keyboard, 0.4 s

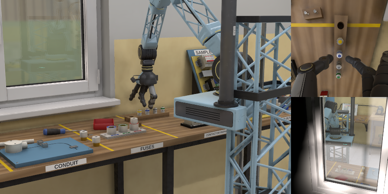R 9 465 2305, 0 100 0, -53 0 85, 37, tips 0 -31 176, 30 124 157, 0 29 178, -30 125 157. Camera 547, 0 18 98, 100 0 0

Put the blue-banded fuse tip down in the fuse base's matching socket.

> f23 x11 thumb 0 4 1 index 0 1 -1 middle 0 -4 1 ring 0 1 -2
